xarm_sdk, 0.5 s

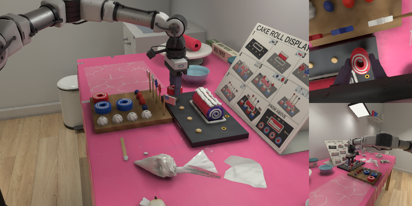R 794 132 824, 0 0 -100, 2 100 0, 41. Base. Camera 455 -801 1280, 24 86 -46, 96 -28 -1
arm.set_servo_cartesian([793.9, 132.1, 824.0, -180.0, 0.0, 179.0])
arm.set_gripper_position(314)
base.move(0.0, 0.0, 0.0)

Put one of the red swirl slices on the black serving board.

arm.set_servo_cartesian([794.4, 132.5, 800.3, -180.4, 0.3, 179.0])
arm.set_gripper_position(415)
base.move(0.0, -0.1, 0.0)
